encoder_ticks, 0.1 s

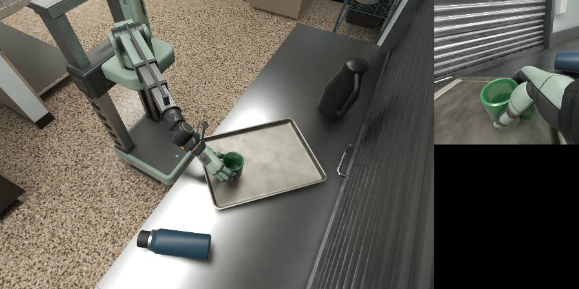R joints 31 85 108 108 46 -37 0, 773 -286 55, 55 47 -69, 73 -67 12, 71, tips 16 -3 125, 21 83 126, 4 83 126, -12 78 121. Torso joints 624. Camera 973 -710 886, -30 48 -82, 86 52 -1
2402,3021,108,108,2573,1629,2044,71,16,-3,125,21,83,126,4,83,126,-12,78,121,624

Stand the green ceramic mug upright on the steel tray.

2401,3019,108,108,2574,1631,2042,74,16,-4,125,21,86,126,4,85,126,-12,79,121,624
